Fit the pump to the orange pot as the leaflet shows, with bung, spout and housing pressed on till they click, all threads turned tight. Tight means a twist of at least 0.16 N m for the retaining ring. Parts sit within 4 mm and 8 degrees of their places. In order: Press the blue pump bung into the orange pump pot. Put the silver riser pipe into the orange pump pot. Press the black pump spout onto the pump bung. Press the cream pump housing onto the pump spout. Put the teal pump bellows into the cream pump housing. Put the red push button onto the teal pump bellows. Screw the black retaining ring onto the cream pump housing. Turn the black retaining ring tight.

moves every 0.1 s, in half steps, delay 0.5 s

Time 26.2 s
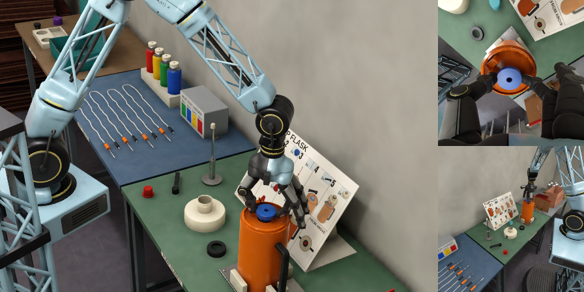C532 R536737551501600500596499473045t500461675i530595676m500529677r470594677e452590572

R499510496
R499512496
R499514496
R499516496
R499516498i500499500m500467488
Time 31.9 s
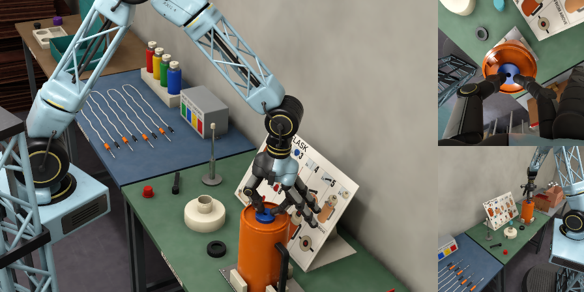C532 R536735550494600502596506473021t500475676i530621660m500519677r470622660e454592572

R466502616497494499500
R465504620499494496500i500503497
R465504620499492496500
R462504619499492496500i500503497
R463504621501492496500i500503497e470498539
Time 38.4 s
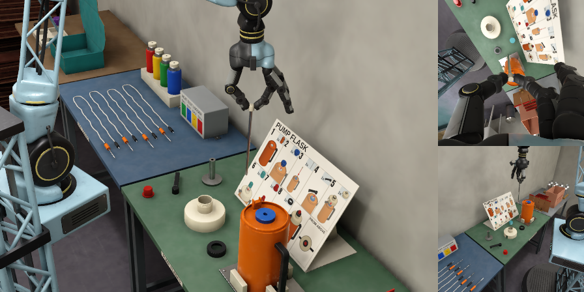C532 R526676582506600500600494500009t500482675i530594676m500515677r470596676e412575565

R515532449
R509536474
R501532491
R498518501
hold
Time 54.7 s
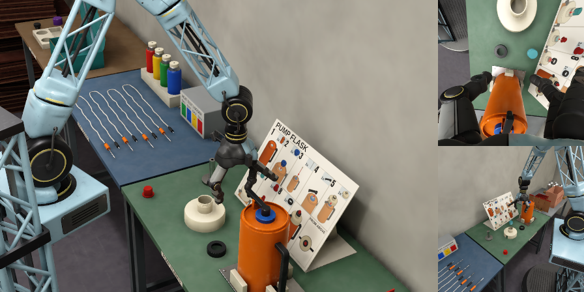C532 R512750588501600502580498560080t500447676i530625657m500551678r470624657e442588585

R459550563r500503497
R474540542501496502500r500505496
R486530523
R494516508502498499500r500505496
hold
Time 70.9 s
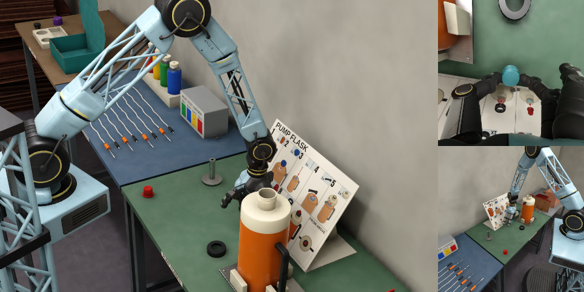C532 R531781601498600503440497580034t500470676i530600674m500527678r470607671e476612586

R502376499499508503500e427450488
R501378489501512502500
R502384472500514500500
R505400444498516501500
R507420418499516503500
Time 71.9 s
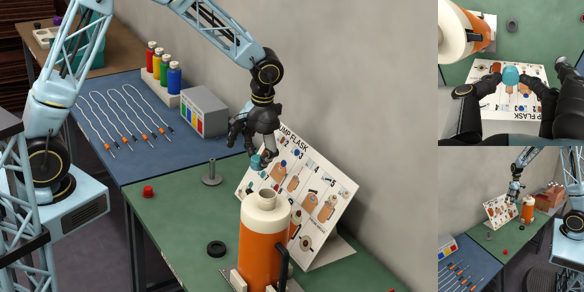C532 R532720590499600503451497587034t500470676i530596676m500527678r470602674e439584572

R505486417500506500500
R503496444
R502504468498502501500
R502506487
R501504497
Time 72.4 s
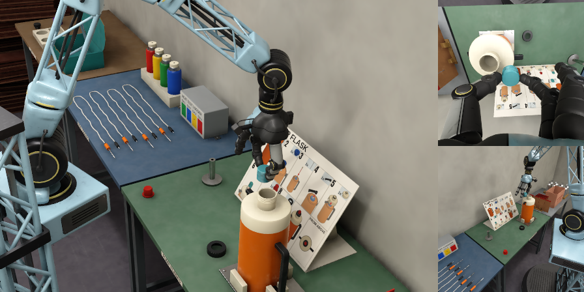C532 R533712559499600503463496593034t500470676i530596676m500527678r470602674e436582563

hold
hold
R500502500
R502506499
R502514499
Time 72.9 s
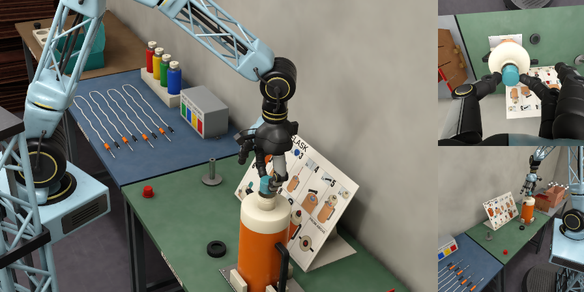C532 R534712551499600503465497593034t500470676i530596676m500527678r470602674e437582561

R501518502
R498520501
R500518500
R500516500
R500514500
R498510501
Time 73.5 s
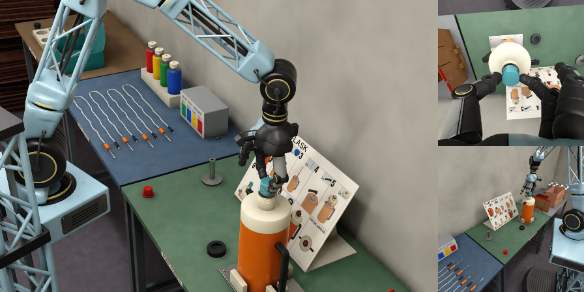C532 R534714551499600503465497594034t500470676i530596676m500527678r470602674e439583561

R500508500
hold
hold
hold
R500498500t500506498i500499500m500491497r500505497
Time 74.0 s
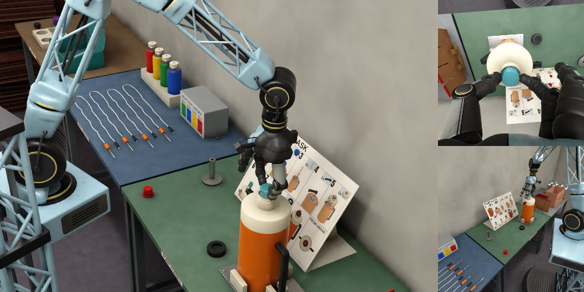C532 R534718551499600503465497593034t500470676i530596676m500527678r470602674e441584561

R500498500t500502499m500497499r500502499
R500496500t500499500i500501500m500501500r500501500
R498494501i500501500r500499500
R498484501t500499500
R495474506t500499500m500501500r500497502
R479478521t500497500i500505497m500504500r500501500
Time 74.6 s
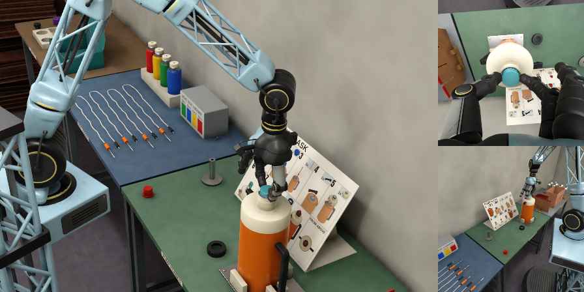C532 R534719551499600503465497593035t500469676i530595676m500527678r470602674e441584561

R463492541t500493500i500513493m500508500r500510494
R444514562t500490500i500519489m500509500r500511493
R432532576t500493500i500519488m500507500r500515489
R427544582500502500500i500514490r500509493
R426548582i500509493r500507494
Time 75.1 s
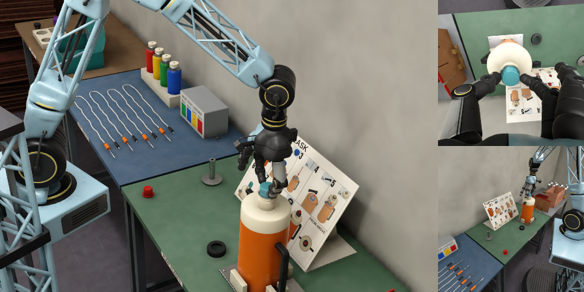C532 R533715552499600503465497593038t500468676i530596676m500529678r470601674e437582561

R427552580500502500500i500506495r500509493
R427554580
R427556582500500500500
R427556580500502500500i500501499r500502498
R427556580500502500500
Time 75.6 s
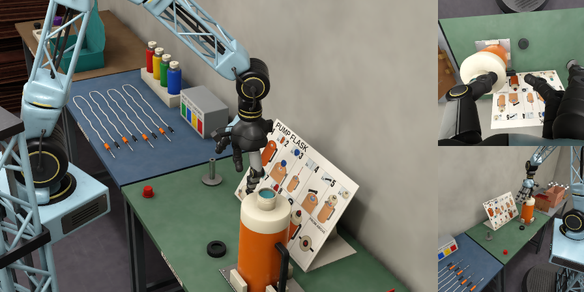C532 R515723573499600503465497594057t500459676i530621660m500539678r470617663e428579565

R429556579e504508545
R429558579500502500500
R427556582
R427556580
R429556579500502500500
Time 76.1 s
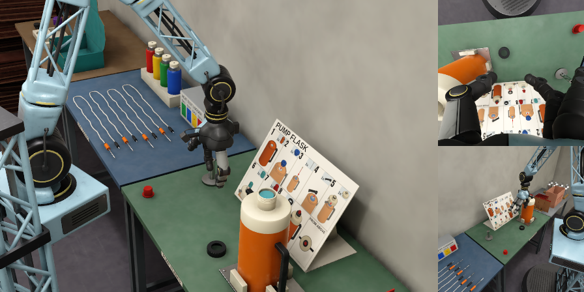C532 R497737592500600502467499594057t500459676i530624657m500539678r470624657e426579572

R429556579
R427558580
R428558577
R431560579500502500500
R431562579
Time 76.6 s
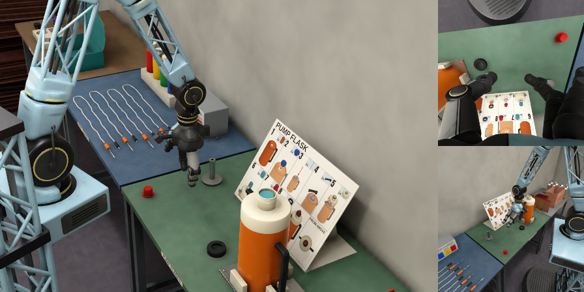C532 R477753614500600501469500595057t500459676i530624657m500539678r470624657e428584588

R431564574
R443564564
R454560553
R470548532
R488534514
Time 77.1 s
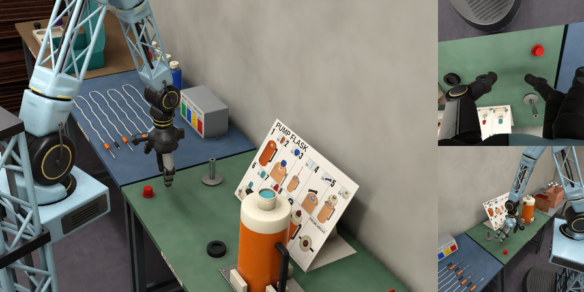C532 R458769636501600499470501595057t500459676i530624657m500539678r470624657e428593611

R499518503
R502506499
hold
hold
R500514500t500502500m500498500
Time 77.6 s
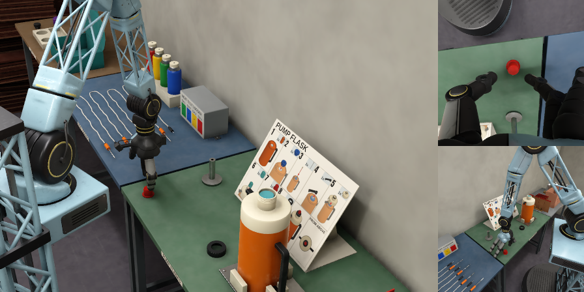C532 R446786650500600499470501595057t500459676i530624657m500539678r470624657e428604628

R498526501t500505500m500494500
R499532503t500509500m500491500
R498530501t500511500m500489500
R500522500t500512500m500489500
R502512499t500512500m500488500
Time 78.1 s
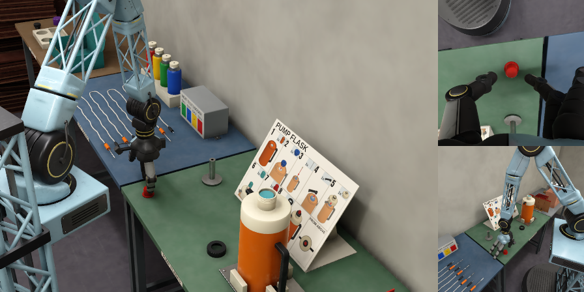C532 R446787650500600500470500595057t500459676i530624657m500539678r470624657e430606629

Rt500501500m500497499
Rt500504499i500498502m500493498r500498502
Rt500507497i500493506m500487495r500493506
Rt500510497m500485495r500493506
Rt500509497i500492506r500492506
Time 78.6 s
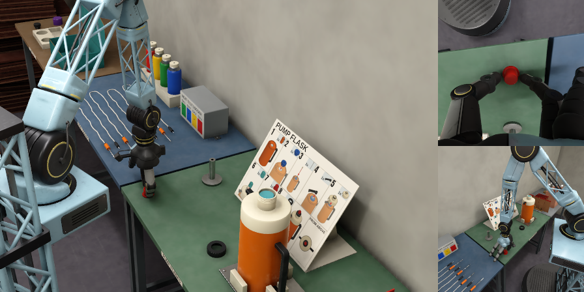C532 R445794650500600500470500595031t500471676i530624657m500526679r470624657e433611634

Rt500510497i500492506m500485495r500492506
R500496500i500492506r500492506
R502484499500502500500i500492505r500492505
R506466494i500492505r500492505
R520448477i500492505r500492505
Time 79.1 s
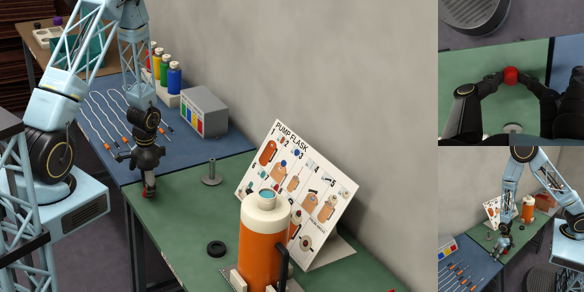C532 R446794650500600500470500595026t500474676i530618662m500523678r470618662e433611634

R537436459i500492505r500492505
R552428439500502500500r500492504e501442418
R564424429500504500500e500442408
R569424421e501446403
R573428420498504501500r500497501e497452406
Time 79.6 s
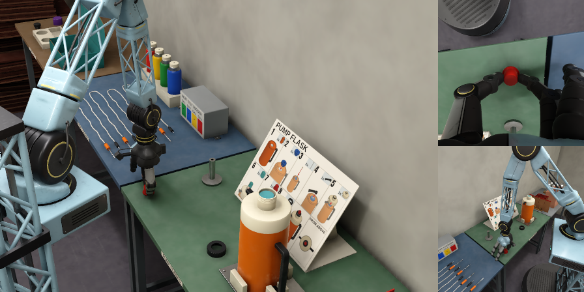C532 R447789649500600500471500596026t500474676i530606671m500523678r470606670e432605628

R573430418498506501500e493458412
R573432418498506501500e488464418
R573434418498506501500e484470423
R575434419e483474432
R575434419498504501500
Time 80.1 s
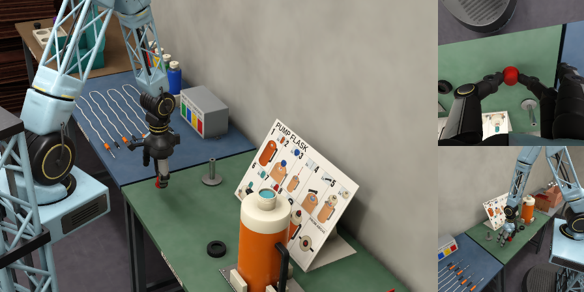C532 R462769631500600501473499596026t500474676i530600675m500523678r470597675e432590603

R575434419500506500500
R574436418
R574434418497504499500
R574436418
R574436418
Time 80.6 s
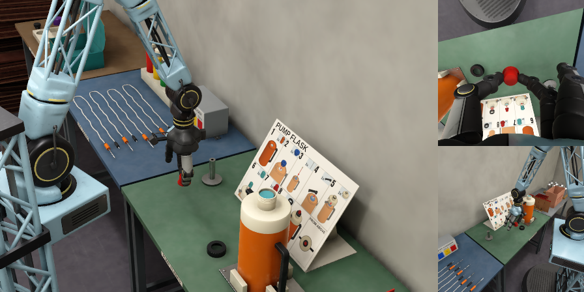C532 R482751609500600501477499597026t500474676i530599675m500523678r470595676e428582581

R574436418498502501500
R576436417
R576438417
R576442417
R573448420499500498500
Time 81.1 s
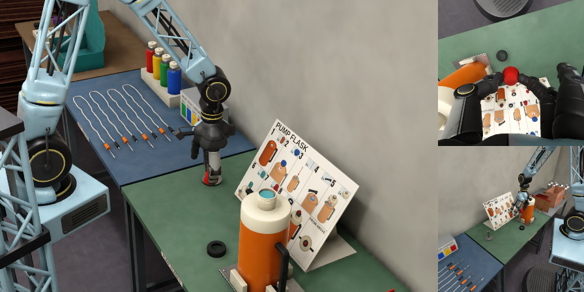C532 R502733586500600501481499598026t500474676i530599675m500523678r470595676e425579569

R568458424
R556476438
R542492455
R522512476
R508522491
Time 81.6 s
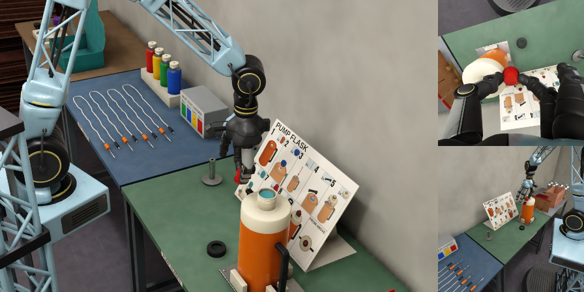C532 R522716563500600500481499598026t500474676i530599675m500523678r470595676e430580564

R501516497
hold
R498500501
hold
hold
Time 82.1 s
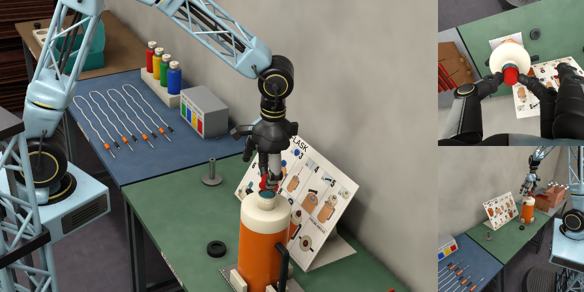C532 R534713551500600500481500598026t500474676i530599675m500523678r470595676e437582562

hold
R501502502
R501506502
R501510502
R500510500
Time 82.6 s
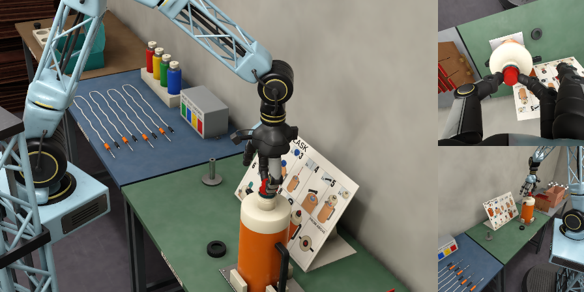C532 R534714551500600500481500598026t500474676i530599675m500523678r470595676e437582562

R500510500
R500508500
R500506500
hold
R500502500
hold
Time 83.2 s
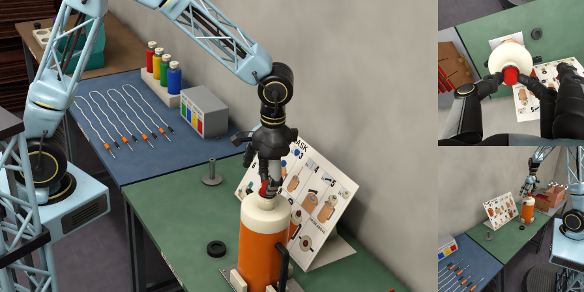C532 R534717551500600500481500598026t500474676i530599675m500523678r470595676e439583563

hold
hold
R500498500t500505499m500493498
Rt500501500m500499500
R500496500t500499500m500501500
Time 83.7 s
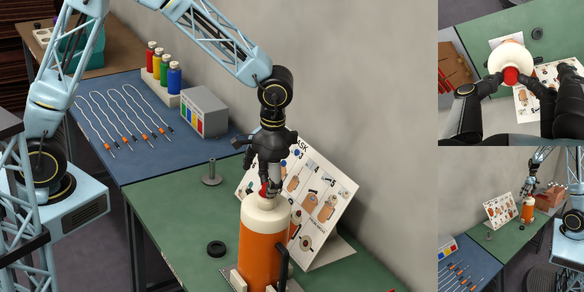C532 R534718551500600500481500598026t500474676i530599675m500523678r470595676e439583563

R498494501
R498482501t500499500m500500499
R499472503t500499500m500501500
R494476508t500495500i500502499m500505500r500502499
R482492516501502502500t500490500i500513492m500510500r500515492
R463514535501506502500t500489500i500514491m500511500r500517491
R444530554500508500500t500488500i500514491m500511500r500516490
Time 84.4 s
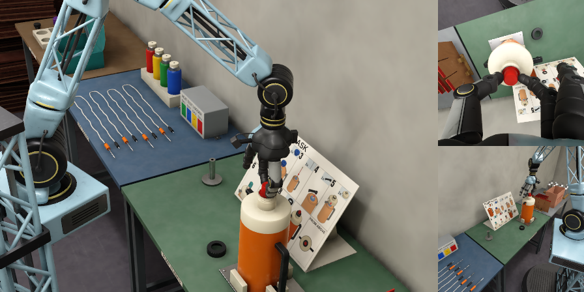C532 R534715551500600500481500598030t500472676i530599675m500525678r470595676e438583562

R428542569498510501500t500488500i500512491m500511500r500515489
R420552578500514500500t500487500i500511491m500511500r500513490
R422566577500518500500t500487500m500512500e479496526
R426578570500520500500m500509500r500505496e498504532
R440596557500520500500i500502498m500506500e527514538
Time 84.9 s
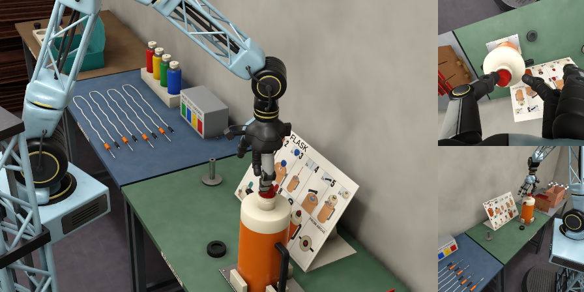C532 R526716558500600500485500599052t500461676i530613667m500536678r470611668e432580563

R456610541503520501500
R476622522503518501500i500501499
R490628509500518500500
R498628501500518500500
R500624500502514499500
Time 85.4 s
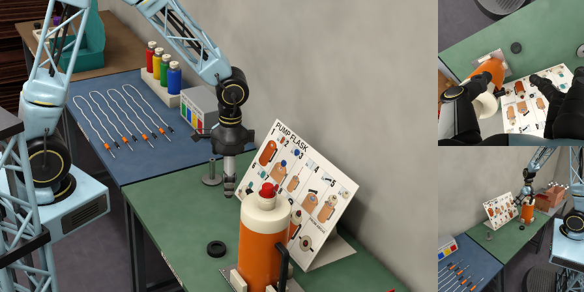C532 R507736577500600499502501600082t500446676i530624658m500551678r470624657e430581571

R501616497501512497500
R501606497501508497500
R500580500502504499500
R502552499
R502524499
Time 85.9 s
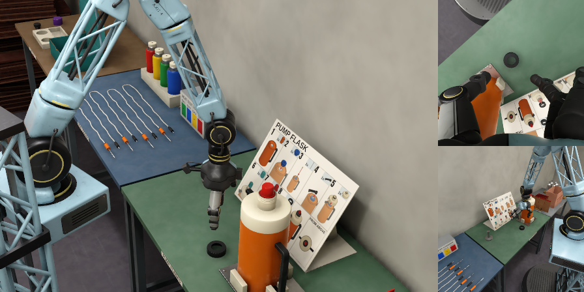C532 R503773581499600499520501598083t500445676i530624657m500552678r470625657e456595581

R500508500
hold
hold
R500510500t500501500m500499500
R500524500t500505500m500495500
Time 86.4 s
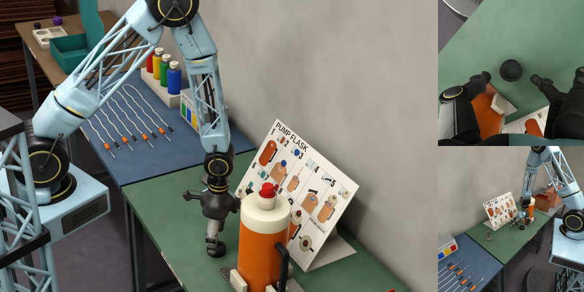C532 R504789581499600500522500597084t500445676i530624657m500552678r470625657e473608581

R502530499t500508500m500492500
R502526499t500511500m500489500
R500518500t500512500m500489500
R500508500t500512500m500488500
R500504500t500501500m500498500
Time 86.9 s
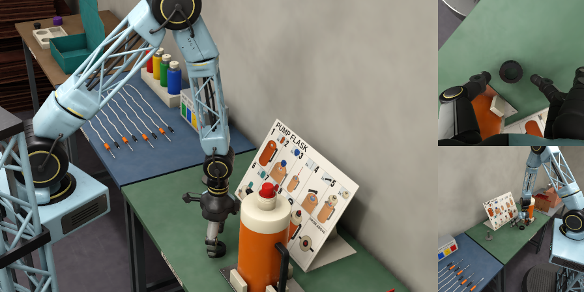C532 R503791581500600500522500597081t500446676i530624657m500551678r470625657e476610580

Rt500504499i500498502m500493499r500498502
R500500500t500509498i500493506m500485497r500493506
Rt500515496m500478494
Rt500514497i500492506r500492506
Rt500515497i500492506m500479494r500492506
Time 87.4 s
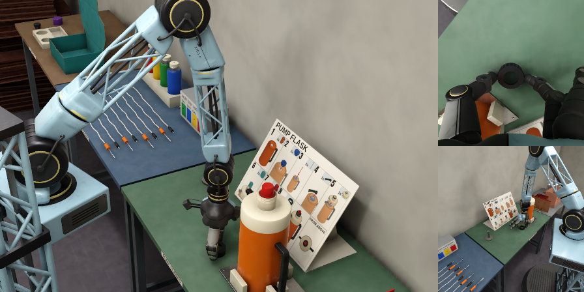C532 R504795581500600500522500597055t500459676i530624657m500538678r470625657e479613580

R500498500i500492506r500492506
R500484500i500492505r500492505
R500466500i500492505r500492505
R500440500i500492505r500492505
R500416500i500492505r500492505e425438514
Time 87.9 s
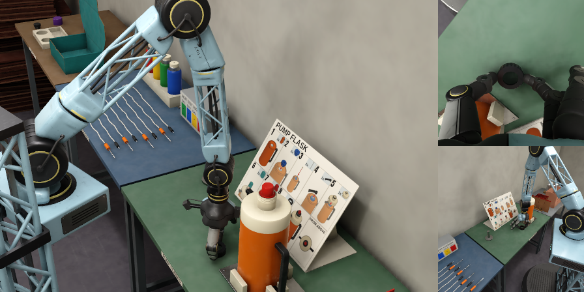C532 R504795581500600500522500597052t500461675i530615665m500535678r470615665e479613580

R500394500500498500500i500493504r500493504
R499380503500492500500
R500374500500480500500
R500374500498466501500
R502374499498456501500i500498501r500498500
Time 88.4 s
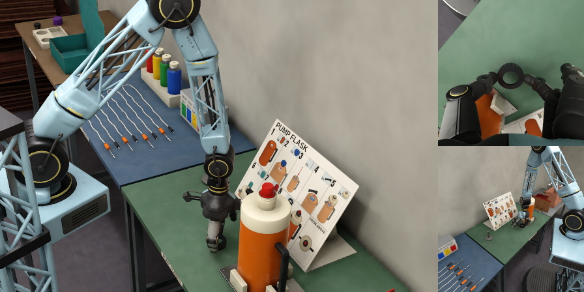C532 R504783581500600500522500597051t500461676i530603673m500536678r470603673e469604581

R502374499498450501500
R503378497499444503500r500498501
R510382493499442503500r500498501
R525390479501442502500
R540400462500442500500
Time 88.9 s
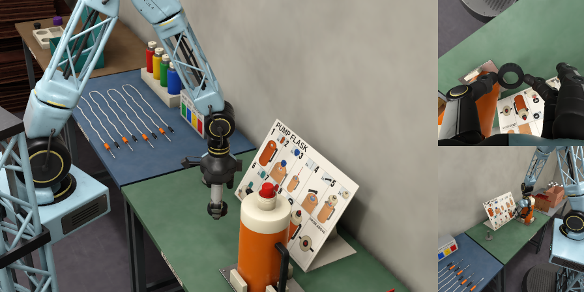C532 R504750581501600500499500600051t500461676i530598675m500536678r470598675e439585574

R560422443498444501500
R576444430498444501500
R586464420501448502500
R587476418500454500500
R576488428499466498500
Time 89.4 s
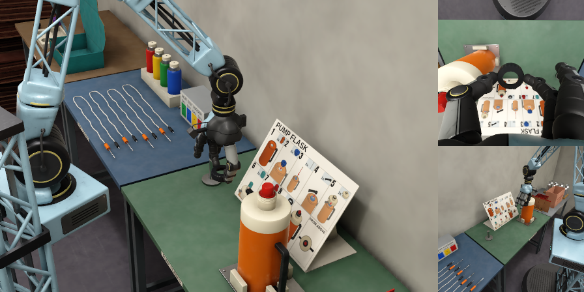C532 R508719576501600501449500586051t500461676i530597676m500536678r470595676e419577563

R558494444497476499500
R537502463497486499500
R521508481499494498500e520506504
R508506493499498498500
R502502499
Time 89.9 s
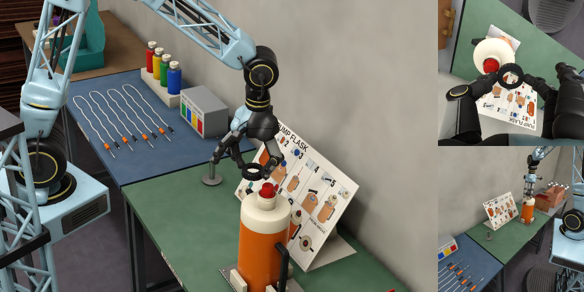C532 R529709556500600501417499555051t500461676i530597676m500536678r470595676e430580560

hold
hold
R500502500499500503500
R502506499495500506500
R503512501
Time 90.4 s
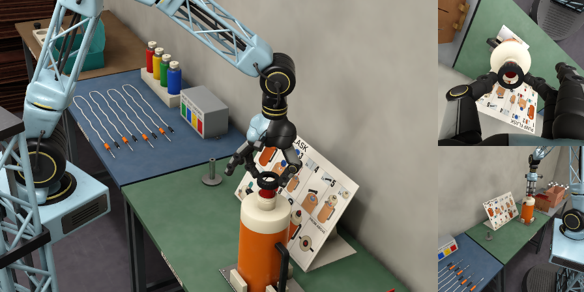C532 R534710551500600500413500549051t500461676i530597676m500536678r470595676e435581560

R501518502
R496522501499500496500
R496522501498500494500
R497518503496500493500
R494516502496500493500
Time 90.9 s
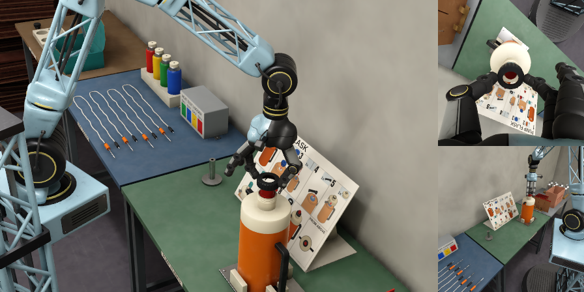C532 R535711551498600498413499549051t500461676i530597676m500536678r470595676e437582560

R496512501
R498510501499500496500
R502508499
R502504499
R503502497501500502500
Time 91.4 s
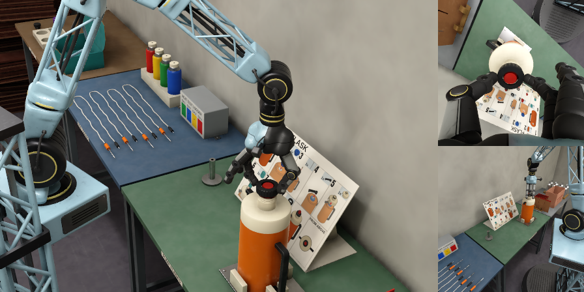C532 R534717551502600496413504549051t500461676i530597676m500536678r470595676e437582561

R505502496502500506500
R504502499504500505500
R502502499504500505500
R500504500504500505500
R500506500502500506500
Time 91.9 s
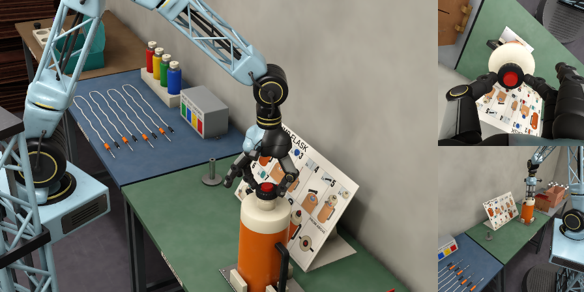C532 R534718551504600495413505549051t500461676i530597676m500536678r470595676e438582561

R500506500501500504500
R500504500
hold
hold
R500502500500516500500
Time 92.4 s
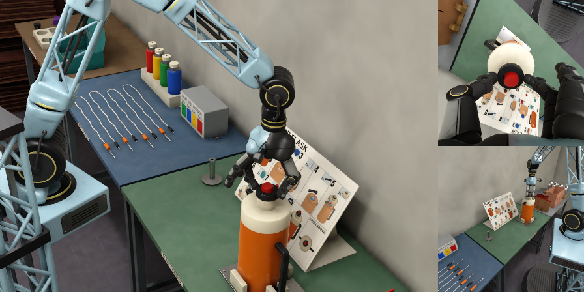C532 R534719551498600498413499549051t500461676i530597676m500536678r470595676e441584561

R500502500500536500500
R500502500500556500500
R500502500500572500500
R500502500500584500500
R500502500500590500500
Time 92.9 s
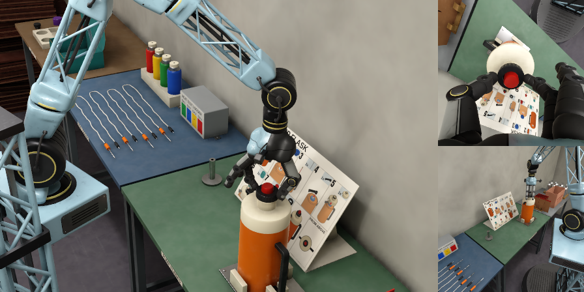C532 R534720551498600498415499553051t500461676i530597676m500536678r470595676e442584561

R500502500500594500500
R500502500500594500500
R500502500500592500500e505506528
R500502500501592502500
R500502500501592502500
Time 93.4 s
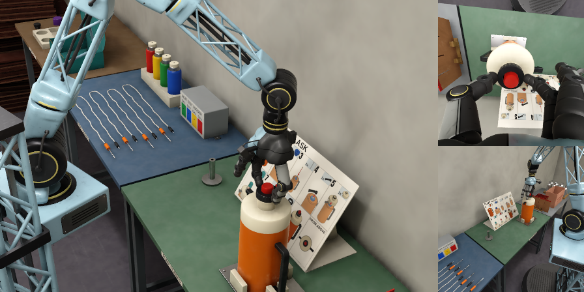C532 R534720551497600501475499597051t500461676i530597676m500536678r470595676e442585564

R500502500500590500500
R500502500498590501500
R500502500498592501500
R499502498500592500500
R499502498500590500500
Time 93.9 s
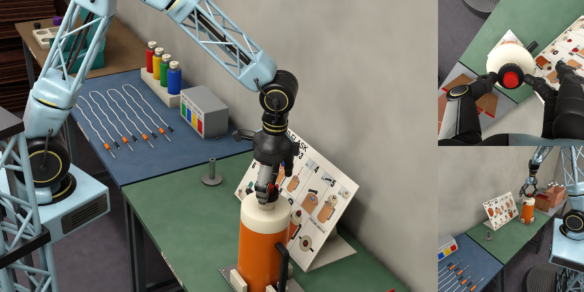C532 R534720551498600503552498586051t500461676i530597676m500536678r470595676e443586571

R500502500500590500500e501508535
R500502500500592500500
R499502498500592500500
R499502498498592501500
R500502500498590501500
